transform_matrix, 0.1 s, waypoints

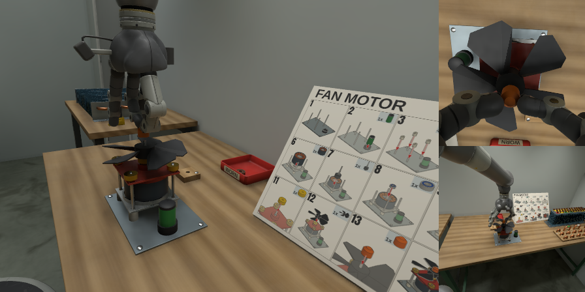R 446 -407 973, 0 0 -100, 13 99 0, 14, tips 0 -21 158, 30 99 175, 0 16 160, -30 95 176. Camera 223 -852 1111, 66 67 -33, 73 -69 5
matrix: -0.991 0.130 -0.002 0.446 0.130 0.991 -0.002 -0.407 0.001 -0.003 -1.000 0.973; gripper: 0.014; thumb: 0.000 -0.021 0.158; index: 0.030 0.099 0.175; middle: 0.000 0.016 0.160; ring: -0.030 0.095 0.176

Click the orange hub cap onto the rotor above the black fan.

matrix: -0.991 0.131 0.000 0.447 0.131 0.991 -0.012 -0.407 -0.002 -0.012 -1.000 0.972; gripper: 0.000; thumb: 0.000 -0.011 0.153; middle: 0.000 0.001 0.152
